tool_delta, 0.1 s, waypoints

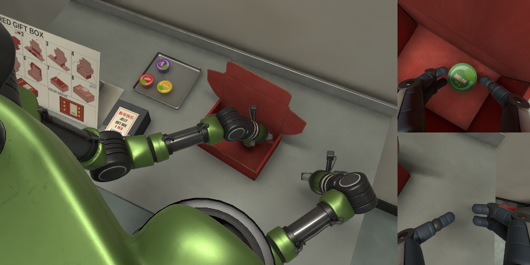R 360 1026 373, 35 82 45, 93 -29 -21, 28, tips 0 -23 129, 12 22 130, -12 22 130. L 151 1100 542, 5 94 33, 99 -1 -14, 60, tips 0 39 145, 12 -38 147, -12 -38 146. Base. Camera 1147, -2 89 45, 100 2 0

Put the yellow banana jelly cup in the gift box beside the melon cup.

R500500500501500501499t500500499i500500500m500500500 L530476441500500500501t500500500i500500500m500501500 B500500500
